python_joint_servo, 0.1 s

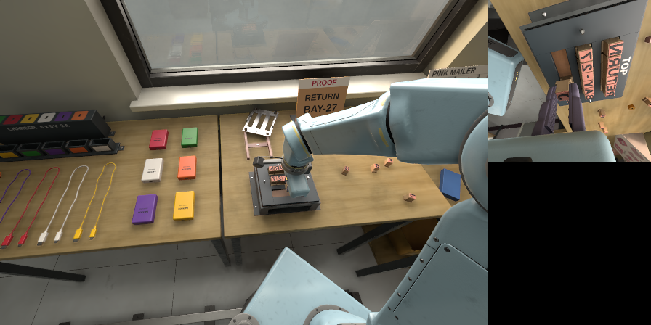R joints -39 18 16 124 -21 45 96, 301 306 119, 2 -1 -100, 72 69 1, 18. Torso joints 502. Base. Camera -4 229 628, 45 35 -82, 62 -78 0
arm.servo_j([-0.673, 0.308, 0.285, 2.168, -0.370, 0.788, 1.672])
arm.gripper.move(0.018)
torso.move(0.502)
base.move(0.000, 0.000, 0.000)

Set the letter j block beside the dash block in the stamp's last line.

arm.servo_j([-0.672, 0.311, 0.286, 2.169, -0.365, 0.782, 1.675])
arm.gripper.move(0.012)
